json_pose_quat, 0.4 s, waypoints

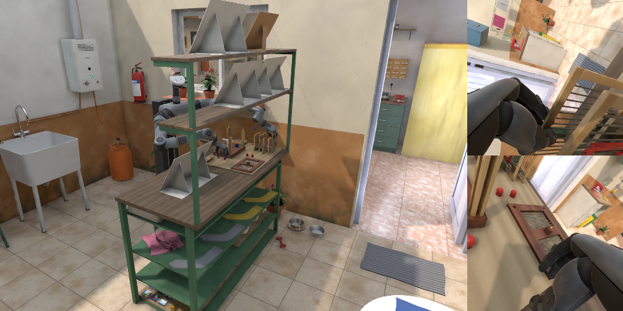R 590 -123 995, 0 -1 -100, 84 55 0, 37, tips 17 20 124, 26 73 125, 6 73 125, -13 40 67. L 787 379 1055, 5 50 -86, -100 -1 -7, 6, tips 17 -35 124, 24 -57 125, 6 -58 125, -13 -40 66. Base. Camera 1816 -1952 1857, -49 80 -36, 85 52 0
{"right": {"position": [0.590, -0.123, 0.995], "rotation": [0.001, 0.476, 0.880, -0.003], "gripper": 0.037, "thumb": [0.017, 0.020, 0.124], "index": [0.026, 0.073, 0.125], "middle": [0.006, 0.073, 0.125], "ring": [-0.013, 0.040, 0.067]}, "left": {"position": [0.787, 0.379, 1.055], "rotation": [0.206, -0.693, 0.671, 0.162], "gripper": 0.006, "thumb": [0.017, -0.035, 0.124], "index": [0.024, -0.057, 0.125], "middle": [0.006, -0.058, 0.125], "ring": [-0.013, -0.040, 0.066]}, "base": [0.000, 0.000, 0.000]}

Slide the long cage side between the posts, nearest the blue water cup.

{"right": {"gripper": 0.036, "ring": [-0.013, 0.040, 0.066]}, "left": {"position": [0.787, 0.378, 1.056], "rotation": [0.206, -0.693, 0.671, 0.161], "gripper": 0.000, "thumb": [0.018, -0.046, 0.120], "index": [0.023, -0.048, 0.123], "middle": [0.006, -0.051, 0.122], "ring": [-0.013, -0.040, 0.065]}}
